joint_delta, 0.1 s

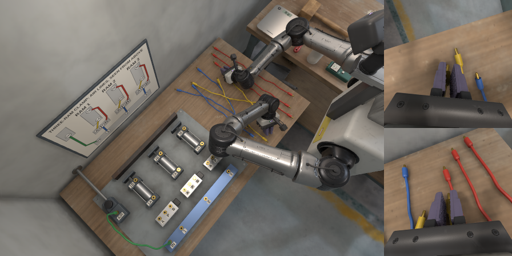R joints 71 24 -103 96 15 -85 -71, 603 -120 29, 77 -29 -57, -35 -94 0, 12. L joints 82 16 -115 122 99 -82 68, 243 66 38, -43 31 -85, 59 81 0, 12. Torso joints 283. Base. Camera 373 565 1170, 17 -26 -95, -84 -54 0

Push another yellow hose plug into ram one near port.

R506494507500508496495488 L501500501500500500500489 B500500500
